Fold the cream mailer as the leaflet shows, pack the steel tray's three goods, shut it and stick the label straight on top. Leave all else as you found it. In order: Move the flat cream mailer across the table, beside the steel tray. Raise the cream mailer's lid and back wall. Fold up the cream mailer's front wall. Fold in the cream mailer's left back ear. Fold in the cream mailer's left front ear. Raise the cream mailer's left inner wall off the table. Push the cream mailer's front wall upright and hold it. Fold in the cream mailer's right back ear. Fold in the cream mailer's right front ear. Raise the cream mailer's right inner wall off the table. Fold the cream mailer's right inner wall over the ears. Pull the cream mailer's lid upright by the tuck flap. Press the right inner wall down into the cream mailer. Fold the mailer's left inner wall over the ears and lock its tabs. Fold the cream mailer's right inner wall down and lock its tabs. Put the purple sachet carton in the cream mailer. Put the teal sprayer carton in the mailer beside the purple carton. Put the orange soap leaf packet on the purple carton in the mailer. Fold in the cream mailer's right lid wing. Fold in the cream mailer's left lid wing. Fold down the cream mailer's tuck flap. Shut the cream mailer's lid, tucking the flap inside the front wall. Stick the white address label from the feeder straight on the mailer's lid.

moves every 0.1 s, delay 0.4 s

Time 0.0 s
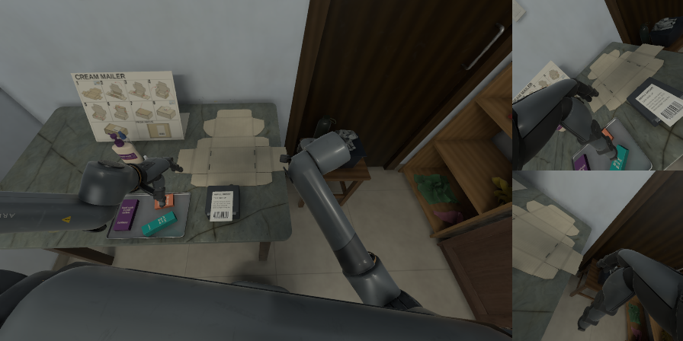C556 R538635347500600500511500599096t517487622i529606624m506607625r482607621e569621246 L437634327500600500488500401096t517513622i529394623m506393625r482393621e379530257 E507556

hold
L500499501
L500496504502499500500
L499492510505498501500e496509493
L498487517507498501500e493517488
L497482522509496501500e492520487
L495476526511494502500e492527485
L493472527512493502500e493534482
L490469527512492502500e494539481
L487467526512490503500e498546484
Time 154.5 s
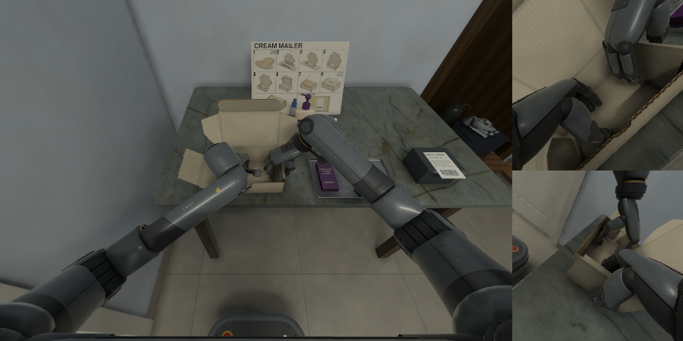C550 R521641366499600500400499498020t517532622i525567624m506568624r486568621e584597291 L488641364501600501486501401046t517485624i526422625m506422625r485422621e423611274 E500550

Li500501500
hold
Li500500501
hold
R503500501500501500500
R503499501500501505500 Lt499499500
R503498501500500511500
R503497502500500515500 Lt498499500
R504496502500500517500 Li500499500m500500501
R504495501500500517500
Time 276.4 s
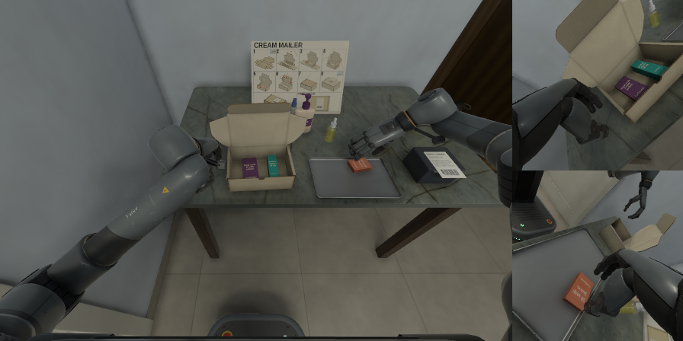C550 R596626380495597522402500479056t516511624i527583625m506583624r484583621e604558297 L469615351499600507486507401035t517479623i526428624m506427625r485427621e408607265 E500550

R500508500500499500500
R500508500t500499500
R499509499
R500509499
R500509499
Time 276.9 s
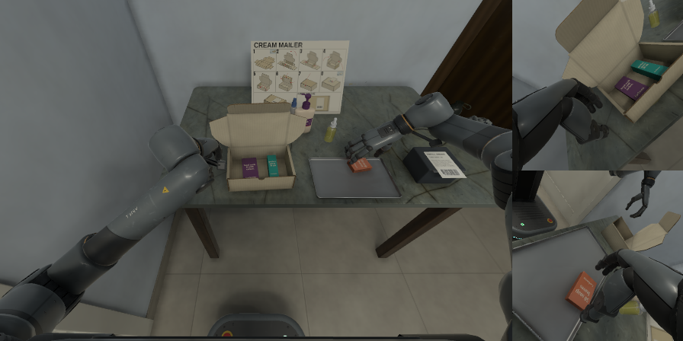C550 R596630380495597522402500478085t517496624i528597625m506598625r483598621e603560297 L469615351499600507486507401035t517479623i526428624m506427625r485427621e408607265 E500550

R500509500
R499509500
R500509499
R500508499
R500506500
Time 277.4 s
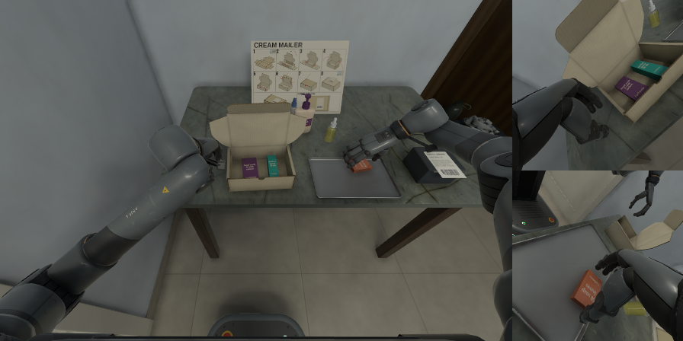C550 R596635379495597522402500478086t517496624i528598625m506598625r483598621e602563297 L469615351499600507486507401035t517479623i526428624m506427625r485427621e408607265 E500550

R499503500
hold
R500502500
hold
Rt500503500i500498500m500497500r500498500
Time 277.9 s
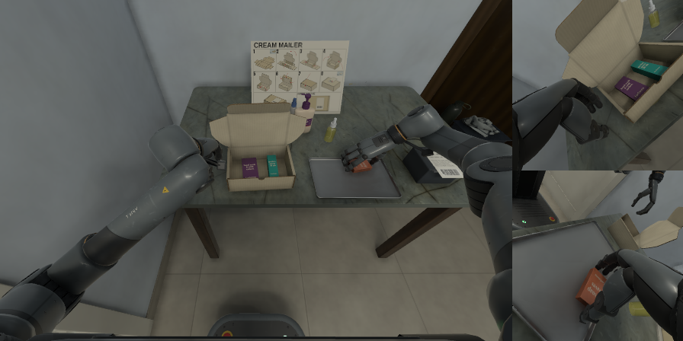C550 R595638379495597522402500478086t517496624i528597625m506598625r483598621e600567298 L469615351499600507486507401035t517479623i526428624m506427625r485427621e408607265 E500550

Rt500508500i499492500m500492500r501493500
Rt500511500i499488500m500488500r501489500
Rt500511500i499488500m500488500r501489500
Rt500504500i499489500m500495500r500496500
Rt500498500i499494500m500501500r500496500
Rt500501500i500499500m500499500r500496500
Rt500507500i500497500
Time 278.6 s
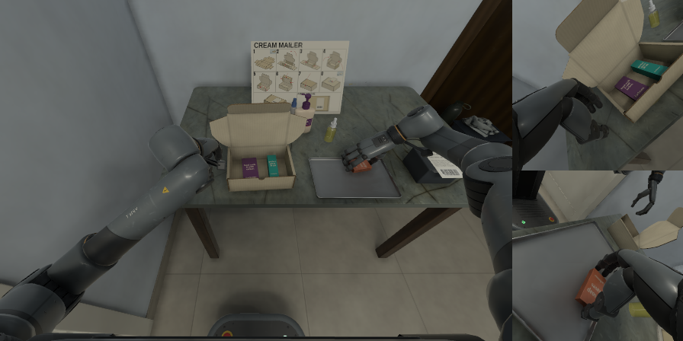C550 R595638379495597522402500478073t517503624i528593625m506590625r483591621e600567298 L469616351499600507486507401035t517479623i526428624m506427625r485427621e408607265 E500550

Rt500513500i500494501m500496500
Rt500515500i499492501m500495500
Rt501513500i499491500
Rm500493499r500499500
Ri499490500
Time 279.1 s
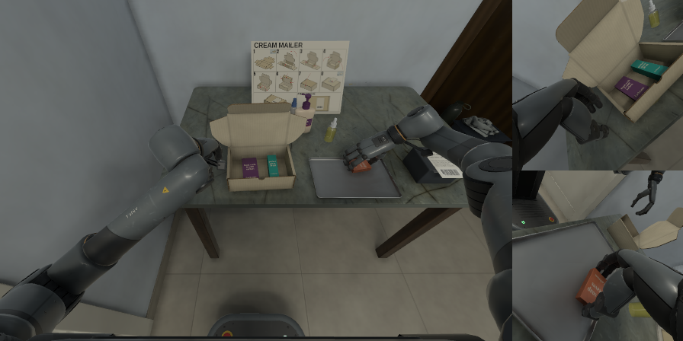C550 R595638379495597522402499478067t517505624i527589624m506588625r484582621e600567298 L469615351499600507486507401035t517479623i526428624m506427625r485427621e408607265 E500550

hold
hold
R502489499
R500476497e518471492
R489468494500502500500
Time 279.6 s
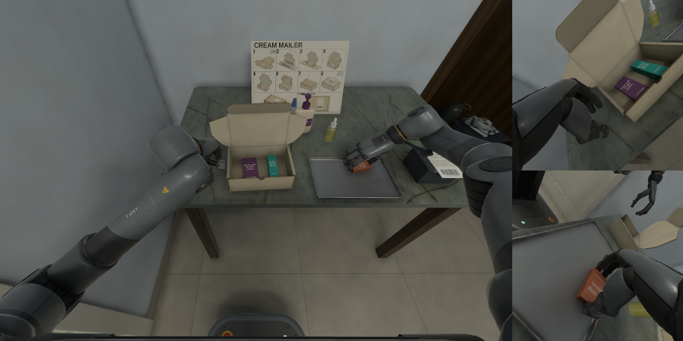C550 R595638379495597522402499478065t517507624i527588624m506588625r484582621e600567298 L469615351499600507486507401035t517479623i526428624m506427625r485427621e408607265 E500550

R477468488500504500500
R467468485501506500500
R460471485500506500500
R454478488500504500500
R450487491500503501500
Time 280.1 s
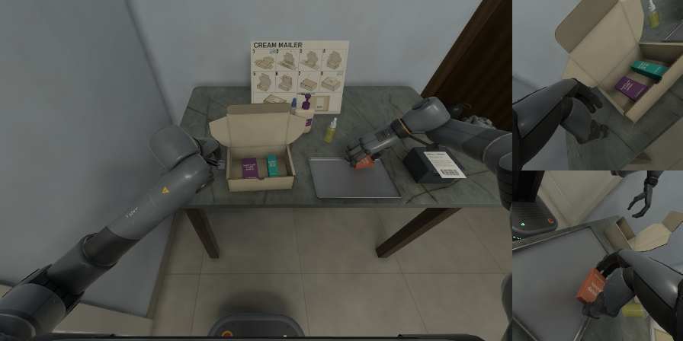C550 R593631377496598522402500480065t517506624i527587625m506587625r484581621e606557295 L469616351499600507486507401035t517479623i526428624m506427625r485427621e407607265 E500550

R446494494500502501500
R445497496500501501500
R444498496500501501500e488494514
R443499496
R444499495500501500500
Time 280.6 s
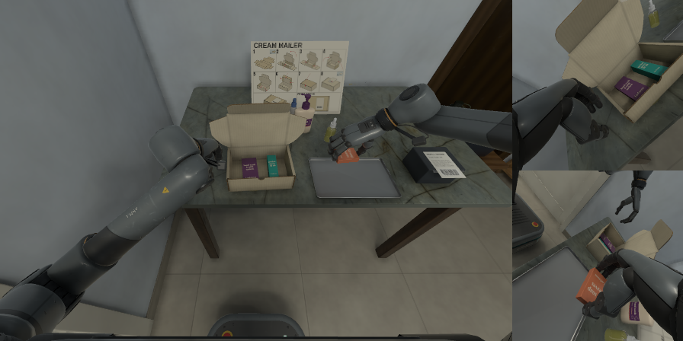C550 R571618371498597522401501489065t517506624i527587625m506587625r484581621e614543286 L469616351499600507486507401035t517479623i526428624m506427625r485427621e408607265 E500550

R447499496500502500500
R450499498
R454500500
R456501501
R460502502
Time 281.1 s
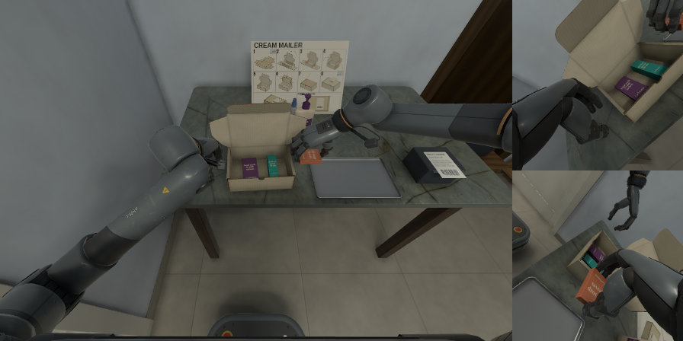C550 R538617368499598522400501492065t517506624i527587625m506587625r484581621e605540295 L469616351499600507486507401035t517479623i526428624m506427625r485427621e408607265 E500550

R461502503
R461502503
R462502503
R464502503
R478501502
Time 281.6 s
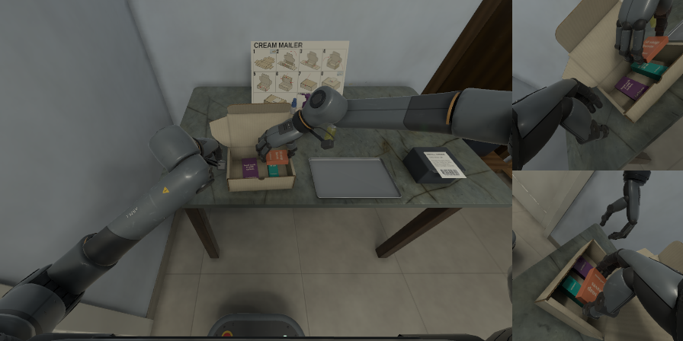C550 R515617368499598522400501492065t517506624i527587625m506587625r484581621e595540303 L469616351499600507486507401035t517479623i526428624m506427625r485427621e408607265 E500550

hold
hold
hold
hold
hold
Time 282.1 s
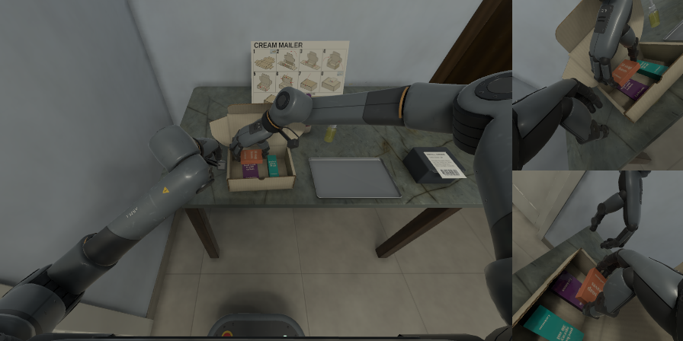C550 R496618369499598522400501492065t517506624i527587625m506587625r484581621e582541310 L469616351499600507486507401035t517479623i526428624m506427625r485427621e408607265 E500550

R499511501
R500521502
R500526502
R499525502
R499520503
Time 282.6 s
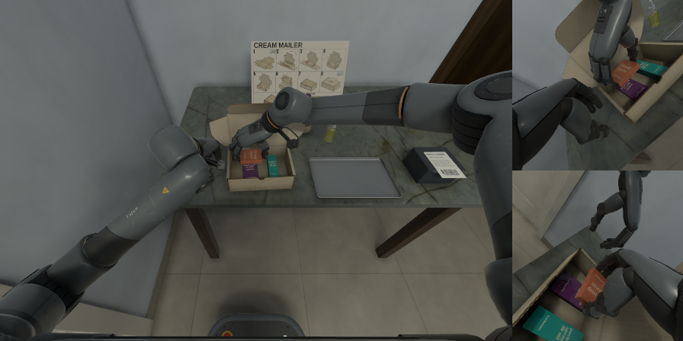C550 R496619370499597522400501492065t517506624i527587625m506587625r484581621e582542310 L469616351499600507486507401035t517479623i526428624m506427625r485427621e408607265 E500550

R500515504
R499512504
R500509504
R500505502
hold
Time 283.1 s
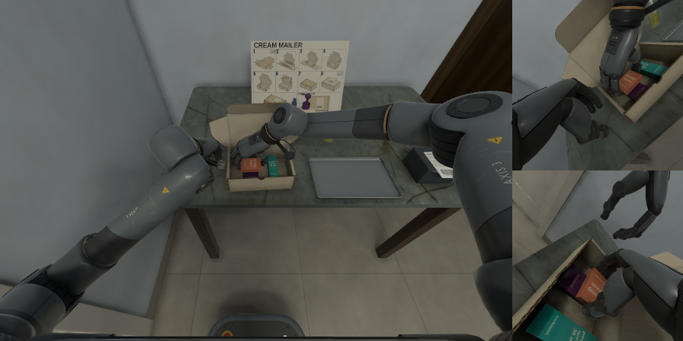C550 R496631371499598522400501492065t517506624i527587625m506587625r484581621e580549311 L469616351499600507486507401035t517479623i526428624m506427625r485427621e408607265 E500550

hold
hold
hold
hold
Rt501507500i500496500m500497500
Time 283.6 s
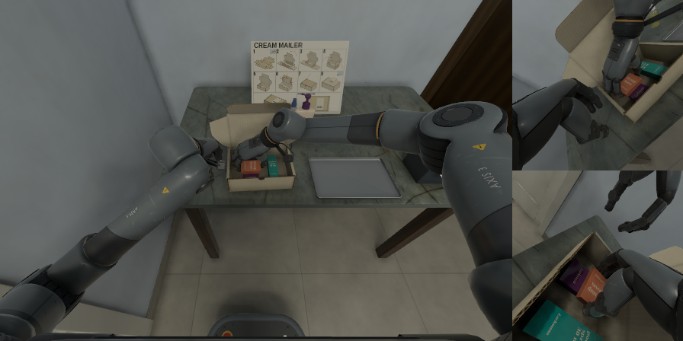C550 R496635372499598522400501492065t517506624i527587625m506587625r484581621e578553312 L469616351499600507486507401035t517479623i526428624m506427625r485427621e408607265 E500550

Rt500499500i500499500m500499500
Ri500501500m500501500r500501500
Rt500499500i500502500m500502500r500502500
Rt500499500i500503500m500503500r500503500
Rt500498500i500503500m500503500r500504500
Rt500495500i500505500m500505500r499510500
Rt500496500r499511500
Ri500502500
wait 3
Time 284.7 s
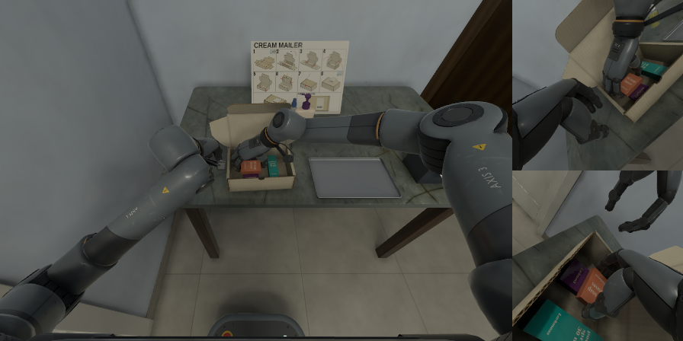C550 R496635372499598522400501492074t517501624i528592625m506592625r484587622e578553311 L469616351499600507486507401035t517479623i526428624m506427625r485427621e408607265 E500550

R500490499t500505500i499494500m500494500r500496500 Lt500496500i500504500m500505500r500505500
R500480497t500511500i499489500m500489500r501490500
R501475493t500512500i499488500m500488500r501489500 Li500504500m500505500r500505500
R502474489t500511500i499488500m500488500r501489500 Lt500497500i500504500m500505500r500505500
R504473486t500510500i499489500m500489500r501489500 Lt500497500i500504500m500505500r500505500
R508473485499501501500t500509500i500495500m500495500r501490500 L503500500501500500500i500504500m500505500r500505500
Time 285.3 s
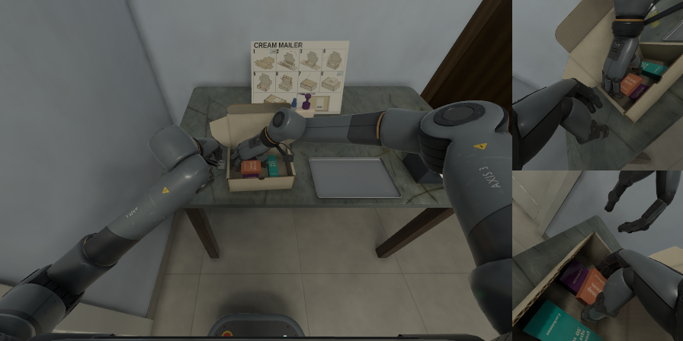C550 R496633372499598522400501492077t517500624i528593625m506593625r483594621e578552311 L469616351499600507486507401034t517479623i526428624m506428625r485428621e408607265 E500550

R526477493493508505500t500498500i500499500m500499500r501494499 L519502500506502498500t500497500i500504500m500505500r500505500
R545484503488515509500t501507499i500494499m500496499 L535503500512504497500t500497500i500504500m500505500r500505500
R556488507486519511500t500501500i500497500m500497500r500499500 L544504501515505496500t500497500i500504500m500505500r500505500
R558488507485519511500i500499500m500499500e534502476 L544504502515505496500t500496500i500504500m500505500r500505500
R557489507485519510500t500511498i500494499m500496499 L537506504512504497500i500504500m500505500r500505500
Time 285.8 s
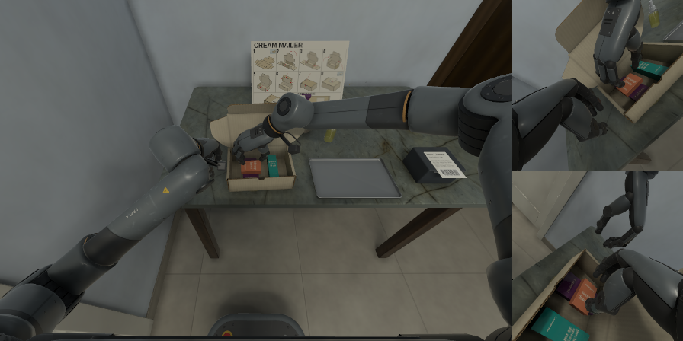C550 R498619366498597522400500493042t517517624i526575625m506575625r485576621e585540309 L469616351499600507486507401021t517473623i525435624m506437625r486436621e408607265 E500550

R550490507487518509500t500502500i500501500m500500501 L527508509507502498500t500496500i500505500m500506500r500505500
R531494504491511506500m500501500 L518511519499499499500t500496500i500505500r500504500
R511498502 L510514526493496501500t500496500i500505500r500503500
Rm500501500 L505515529490495502500t500496500i500505500e518494528
Rt500499500 L502515528490496502500t499496500
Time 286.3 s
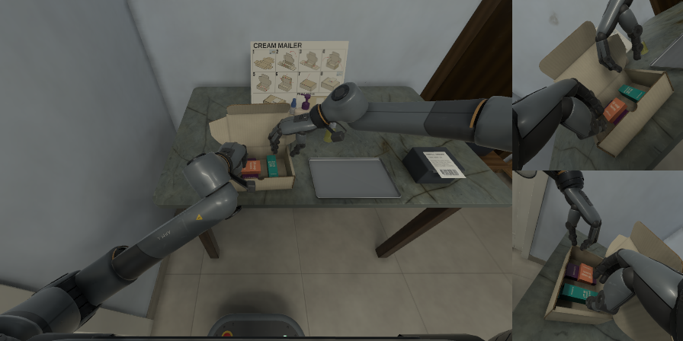C550 R526611368483599500405484528035t517521623i526571624m506573624r485574621e604541296 L490618354506595531479531407009t517469623i525441625m506444625r487444621e415612264 E500550

L501513523491496501500t499496501
L501512516493495501500t500496501
L500513512494495501500t500498500
L500512510494495501500t501491497i500505498m500502499
L500507506t502486495i499508497m500504498
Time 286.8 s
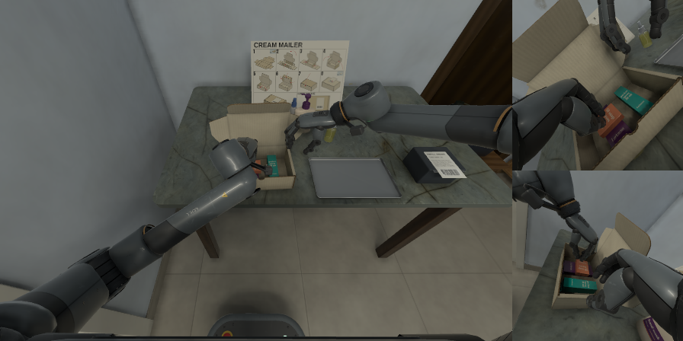C550 R534609369478597494409482538036t517521624i526573625m506574625r485573621e608541293 L496626368503598518485518403000t517463623i524448625m506449625r487448621e427610278 E500550

L500502501499499500500t503477490i499513494m500507496
Lt502484494i499510496m500505498
Lt501493497i500505498m500502499
Lt501500499i500501499m500499500
Lt501500499
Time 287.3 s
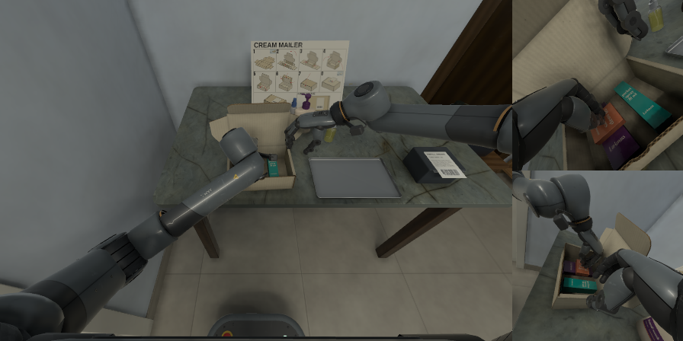C550 R534609369478597494409482538036t517521624i526573625m506573625r485573621e608541293 L496632373501600508492508401000t516459623i524449625m506449624r487449621e432608282 E500550

hold
L499502500i500502500m500501500
L499508500
L500512500t501492497i500505498m500503499
L499516500t503479491i499513494m500506497
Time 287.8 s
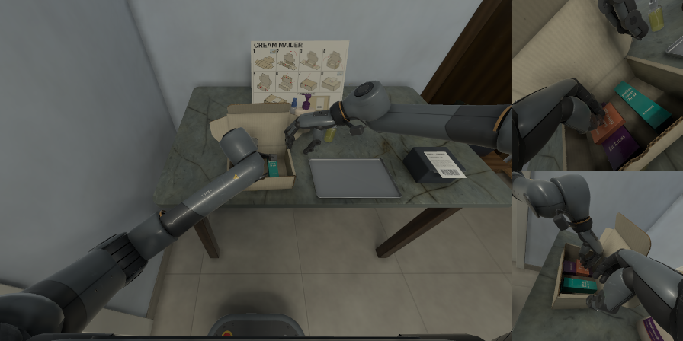C550 R534609369478597494409482538036t517521624i526573625m506573625r485573621e608541293 L496632373501600508492508401000t516459623i524448624m506449624r487449621e432608281 E500550

L499518501t506468482i498520489m500510494
L499518501t506467482i498520489
L499519501
Lt507469483i498519490
hold
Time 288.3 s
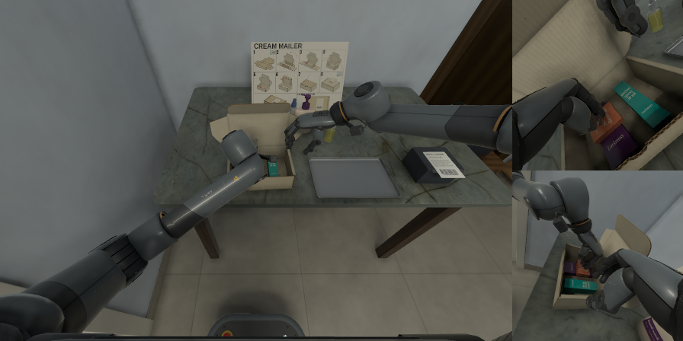C549 R534609370478597495409481538036t517521624i526573625m506573625r485573621e608541294 L496633374501600510492510401000t515457621i524449624m506450624r487449621e432609282 E500550

R500502503
R501502503
hold
hold
R513500506493509505500
R527498510487518510500
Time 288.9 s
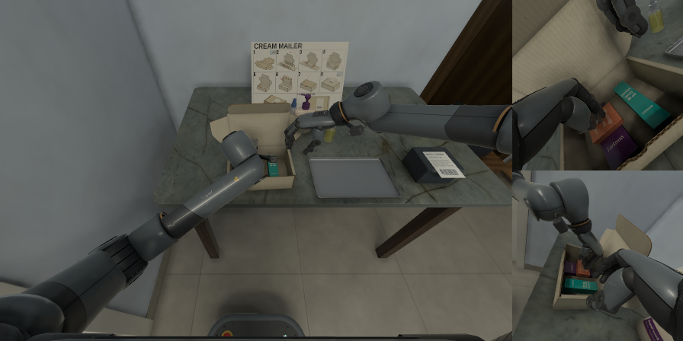C549 R534609370478597495409481538036t517521624i526573625m506573625r485573621e608541294 L497633374502599510492511401000t515455621i524450624m506450623r487449621e432609282 E500550

R534498512485520511500
R533499513485520511500
R528499518485520511500
R523500525485519510500
R515501535486519510500
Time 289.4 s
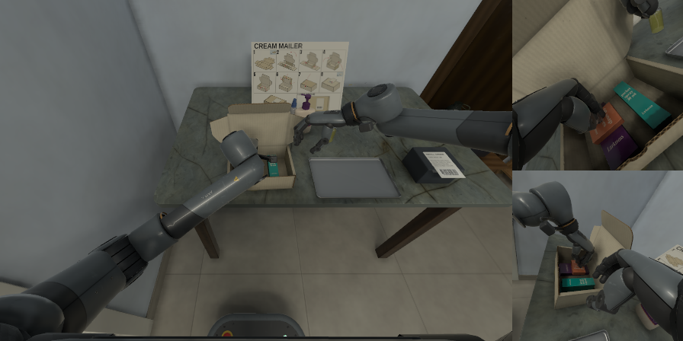C549 R541607371467594488419479555036t517521624i526573625m506573625r485573621e611542292 L497633374502599510492511401000t515454621i524450624m506450623r487449621e432609282 E500550

R508501543487518509500
R505502549488517509500
R504502552488517509500
R502504549487517508500
R498504543488516508500
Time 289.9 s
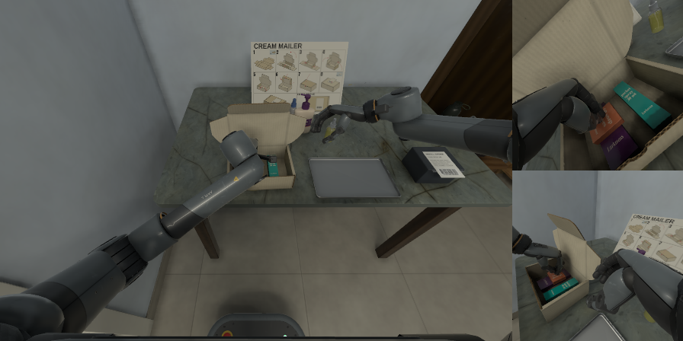C549 R553605384443580480449485585036t517521624i526573625m506573625r485573621e611546292 L496633374502599510492511401000t515454621i524450624m506450623r487449621e432609282 E500550

R486504530493511505500
R475504515
R470504506
R470504502
R472504500e501490500
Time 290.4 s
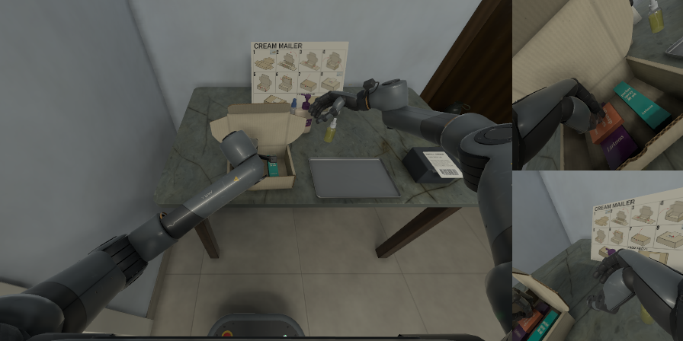C549 R551604408425564483478500598036t517521624i526573625m506573625r485573621e591558307 L497633374502599510492511401000t515454621i524451624m506450623r487449621e432609282 E500550

R478503499
R488503500
hold
hold
hold
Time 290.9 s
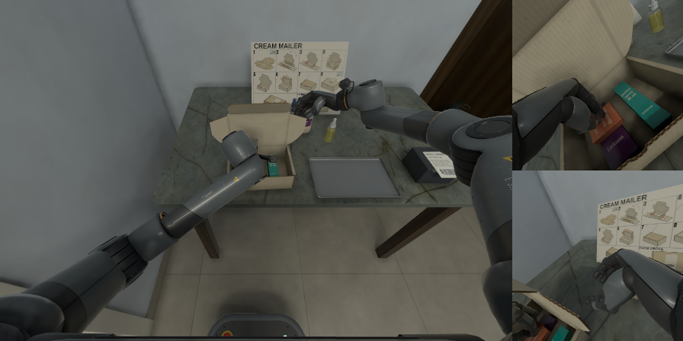C549 R536605407425564484479500598036t517521624i526573625m506573625r485573621e591554308 L497633374502599510492511401000t515454621i524450624m506450623r487449621e432609282 E500550

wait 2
R500505505
R500505506
hold
R501503503500500500500
hold
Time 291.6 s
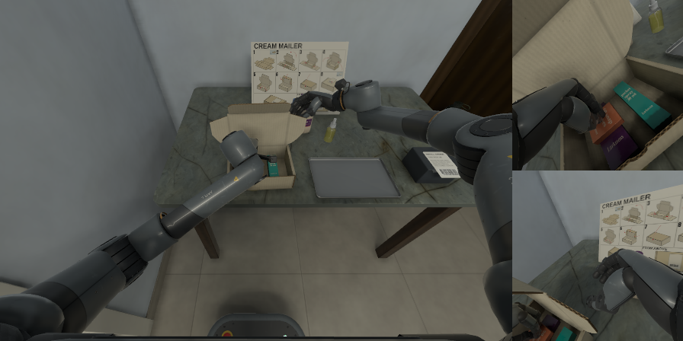C549 R535605407425564484479500598036t517521624i526573625m506573625r485573621e591554307 L497633374502599510492511401000t515454621i524450624m506450623r487449621e432609282 E500550

hold
R504503496
R507502488
R508501484501500500500
R506501483502499501500
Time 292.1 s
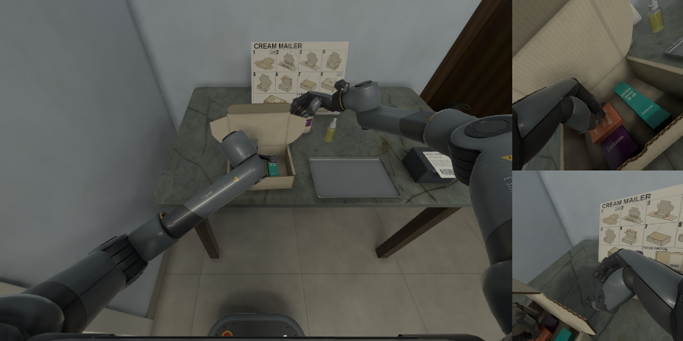C549 R535605408425564484479500598036t517521624i526573625m506573625r485573621e590555308 L497633374502599510492511401000t515454621i524450624m506450623r487449621e432609282 E500550

R503502483503499501500
R501502483505500501500t500499500
R498502483506500502500
R494502483506499502500
R490503485505499502500t500498500
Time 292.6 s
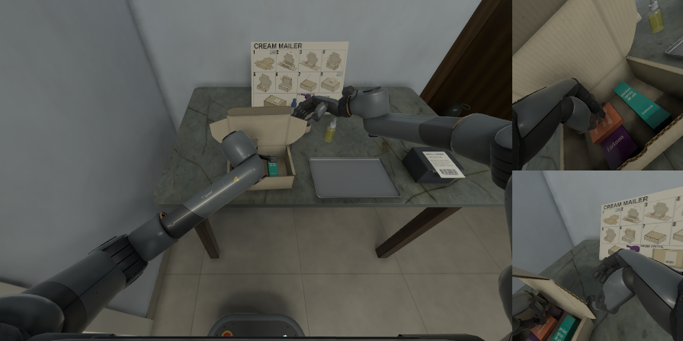C549 R538605399425564486479497598036t517521623i526573625m506573625r485573621e599552302 L497633374502599510492511401000t515454621i524450624m506450623r487449621e432609282 E500550

R486503487504500501500
R483504490t501496501
R480504494t502495501
R478504498t503495501
R477503501t503496501
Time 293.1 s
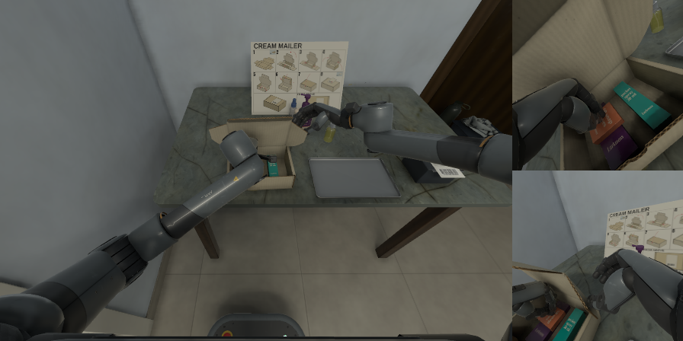C549 R536605390423564493479485597034t515523623i526573625m506573625r485573621e609553293 L496633374502599510492511401000t515454621i524451624m506450623r487449621e432609282 E500550

R479502506t503497501
R482501509
R489501508t502500500
R495502506t502502500
hold
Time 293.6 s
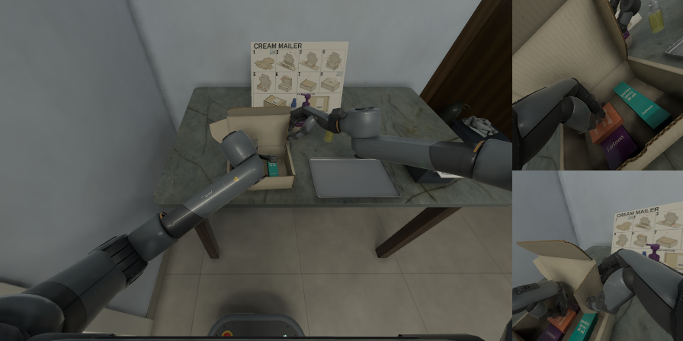C549 R526606387423564494479484597039t516518624i526573625m506573625r485573621e610555293 L496633374502599510492511401000t515454621i524450624m506450623r487449621e432609282 E500550

Rt501503499
Rt500502499i500497500m500497500r500497500
R499503501i500495500m500495500r500495500
R499503500t499500500m500495500r500495500
R499504500i500501500m500495500r500495500
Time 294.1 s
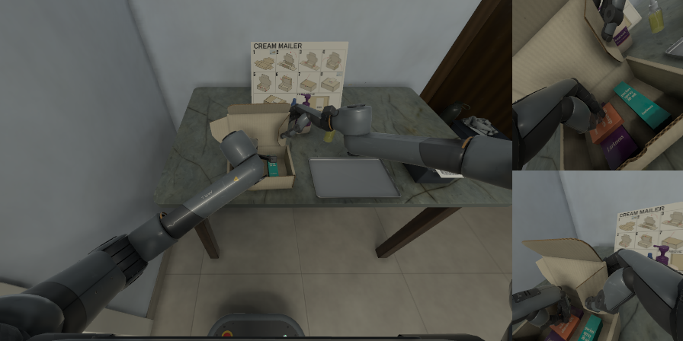C549 R522605388423564493479485597040t518518624i526573625m506573625r485573621e607555295 L497633374502599511492511401000t515454621i524450624m506450623r487449621e432609282 E500550

R498504501i500501500m500495500r500494500
Rm500495500r500494500
Rt501508499i500496499m500498499r500497500
Rt502523495i499488497m500495497
Rt504536489i498481495m500491496
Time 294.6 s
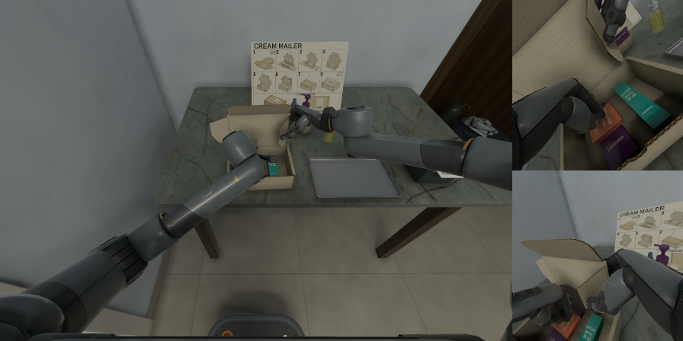C549 R522606387423564494479485597035t516518623i526571625m506567625r486567621e608556295 L497633374502599511492511401000t515454621i524450624m506450623r487449621e432609282 E500550

Rt504533488i498481494m500489496
Rt503520492i499482494m500488496r500499500
Rt501514495i499483494m500489497r500495500
R502502502t501511496i499485495m500490497
Rt502515494i499484494m500490496
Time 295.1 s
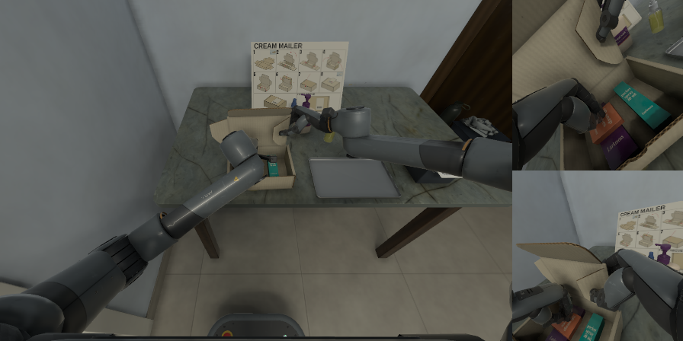C549 R521606387423564493479485597005t518540619i525562623m506561623r486563621e608556295 L497633374502599510492511401000t515454621i524450624m506450623r487449621e432609282 E500550

Rt502518492i499484493
R502503503t502521491i498480492m500486495r500498500
Rr500495500
Rt501516493i499485494m500490496r500497500
R502504501t501506498i500496498m500497498r500501500
R502504500t500501499i500502499m500502499r500503500
R502504500t500500499i500502499m500502499r500504500
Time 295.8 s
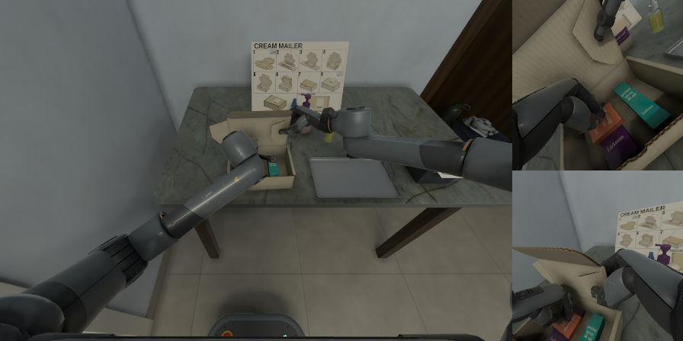C549 R521606387423564494479484597002t517540620i525559623m506557623r486558621e608556295 L497633374502599511492511401000t515454621i524450624m506450623r487449621e432609282 E500550

R501504500t500498499i500502499m500502499r500504500
R500503500t500498500i500501500m500501499r500504500
R501503500t500494501i500505501m500506500r499507500
R503503500t500484503i501513501m500512500r499509499
R505502500t500475503i502520501m500517500r499513500
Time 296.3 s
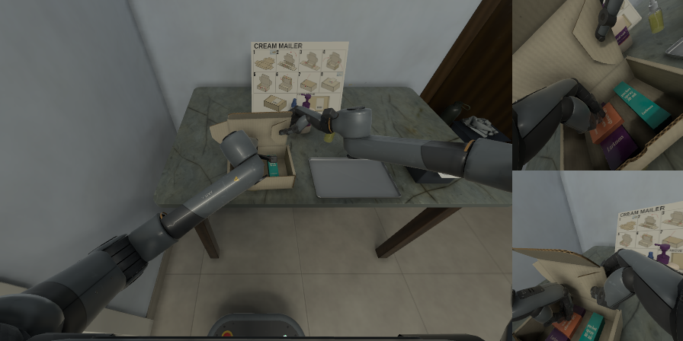C549 R522606386423564494479484597006t517538620i525561623m506559624r486558622e608556294 L497633374502599511492511401000t515454621i524450624m506450623r487449621e432609282 E500550

R507501500t500475501i502519499m500519499r499511500
R510500500t500485500i501511499m500509500r499510500
R512500500t500499500i500499500m500501501
R512500501t500505501i499494501m500497501
R517496504
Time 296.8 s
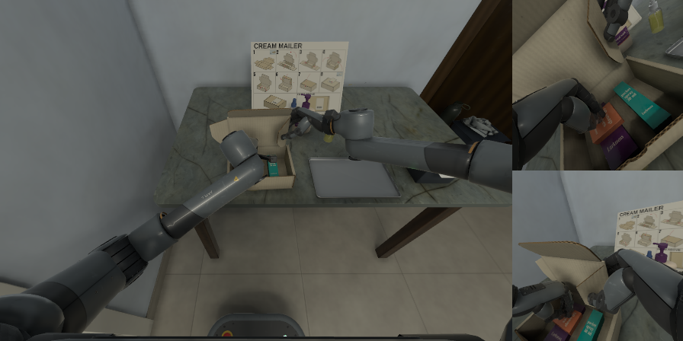C549 R523606385423564494479485597037t517521623i526576625m506573624r485570621e610556293 L497633374502599511492511401000t515454621i524450624m506450623r487449621e432609282 E500550

R523491506t500503500i500500501
R526488508t500507500i500497500m500498500r500497500
R524489508t501514498i499493499m500496499r500501500
R514495506t501517498i499490499m500495499r500501500
R505500504t500495500i500501500m500501500
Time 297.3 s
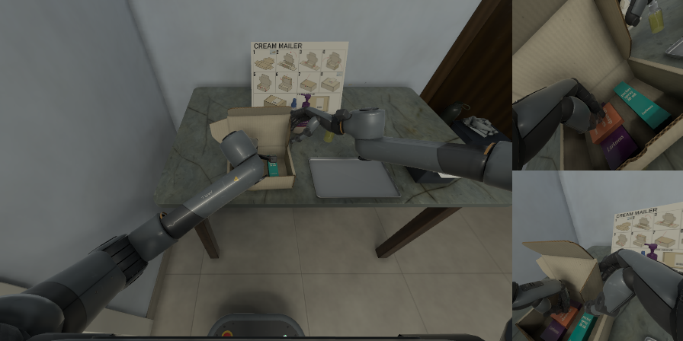C549 R531603384423564494479484597053t517512624i527582625m506581625r484580621e613552289 L497633374502599511492511401000t515454621i524450624m506450623r487449621e432609282 E500550

hold
R500502503
hold
hold
R506510482507498491500t500505500i500495500m500495500r500495500 L498506500t506475486i499516492m500507496r500498500
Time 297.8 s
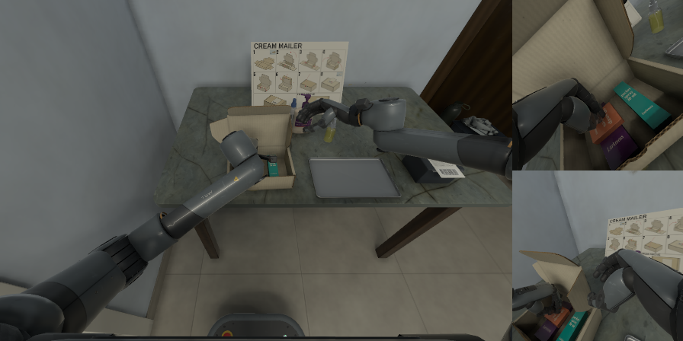C549 R539599386423564494479484597034t518525623i526575624m506577624r484580621e614549288 L497633374502599511492511401000t515454621i524450624m506450623r487449621e432609282 E500550

R512517462514496482500 L498494499t504493496i500501498m500495499r499491500
R510517457517495478500t500505500i500495500m500495500r500495500 L497482494t502517502i501485501m500481502r498483500
R503515460517495477500t500504500i500495500m500495500r500495500 L496472486499501501500t501526503i502476502m500479501r498481500
R495516465517495478500t500504500i499495500m500495500r500495500 L489471477497502501500t501524503i502482501m500485501r499488500
R489519468517495478500i499495500m500495500r500495500 L481472473496504501500m500493499r499494500
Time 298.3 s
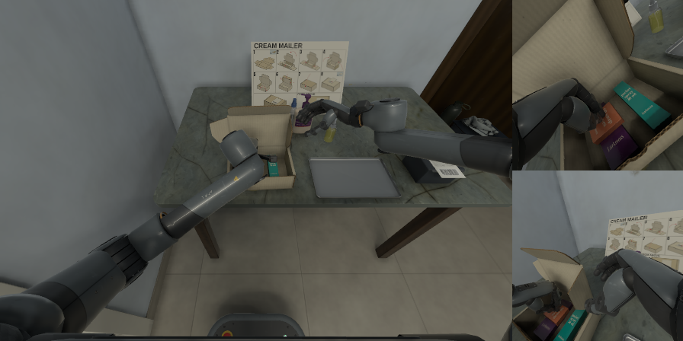C550 R542602379430571497476480595045t517516624i526577625m506577624r485578621e619548279 L496632373501600509492509401000t515454621i524450624m506449624r487447621e432609281 E500550

R487519472517495478500t500504500i499495500m500495500r500495500 L470479475497505501500m500498500
R484516475516496479500t500504500i499494500m500495500r500495500 L458486479498506501500
R471511485509500488500t500504500i499494500m500495500r500495500 L450490482498507500500e462498476
R460505497501504498500t500504500i499494500m500495500r500495500 L449492487498507498500
R455504502498506501500t500504500i499494500m500495500r500495500 L452492501498503489500
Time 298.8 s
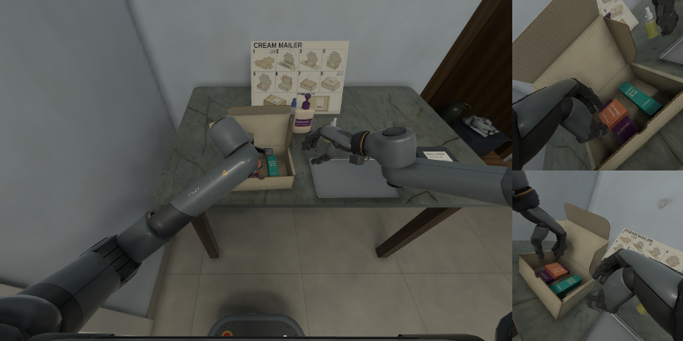C550 R542611362461590518458465584032t517522624i526570625m506570624r485571621e624547269 L492619364500600505489505401034t517478623i526428625m506428625r485428621e428609280 E500550

R455503502499506502500t500504500i499494500m500495500r500495500e480511535 L459492517496499478500
R455503501499506502500t500505500i499494500m500495500r500495500 L463491525495496473500
R457503502499506502500t500505500i499494500m500495500r500495500 L468492526496496475500
R461504504498506502500t500505500i499493499m500495500r500495500 L481495517498498485500
R467505508496506501500t500505500m500495500r500494500 L493498506500499495500
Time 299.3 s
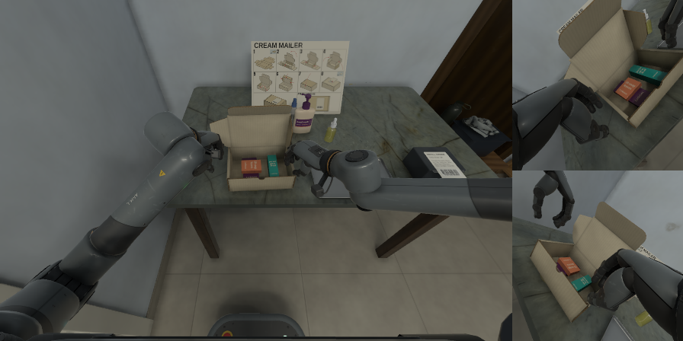C550 R527617356479593531453463580018t517527624i525561625m506562624r486563621e620550278 L467613356507600503479504402036t517479623i526427625m506427625r485427621e411609267 E500550

R478509517493505501500t500505500m500495500r500495500e475503523
R485513525491504501500t500505500e475499521
R490516528489503500500t500505500e477497518
R492516528488503500500i500501501e479496515
R495514523490504501500t501510497i500495499m500497499e480498513 L500500499
